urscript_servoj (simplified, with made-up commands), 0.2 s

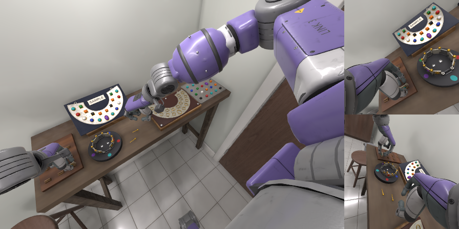R joints 126 48 -128 113 64 -25 31, 478 -109 77, 0 0 -100, 65 76 0, 6, tips 17 32 106, 18 62 108, 6 43 74, -10 40 66. L joints 111 51 -116 119 37 -64 92, 473 173 40, -8 0 -100, -99 -8 8, 15, tips 15 -32 124, 24 -61 126, 6 -61 125, -10 -40 66. Torso joints 432. Base. Head -34 52. Camera 148 -42 508, 51 -34 -79, -56 -83 0
right: servoj([2.2075, 0.8340, -2.2352, 1.9764, 1.1133, -0.4391, 0.5382])
right: rq_move(239)
right: set_thumb([0.017, 0.032, 0.106])
right: set_index([0.018, 0.062, 0.108])
right: set_middle([0.006, 0.043, 0.074])
right: set_ring([-0.010, 0.040, 0.066])
left: servoj([1.9441, 0.8926, -2.0175, 2.0795, 0.6442, -1.1117, 1.6110])
left: rq_move(216)
left: set_thumb([0.015, -0.032, 0.124])
left: set_index([0.024, -0.061, 0.126])
left: set_middle([0.006, -0.061, 0.125])
left: set_ring([-0.010, -0.040, 0.066])
set_torso([0.432])
set_base([0.000, 0.000, 0.0000])
set_head([-0.5900, 0.9033])

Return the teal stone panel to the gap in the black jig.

right: rq_move(238)
right: set_middle([0.006, 0.044, 0.073])
right: set_ring([-0.010, 0.040, 0.065])
left: rq_move(241)
left: set_thumb([0.015, -0.036, 0.124])
left: set_index([0.024, -0.056, 0.126])
left: set_middle([0.006, -0.057, 0.125])
left: set_ring([-0.010, -0.040, 0.065])
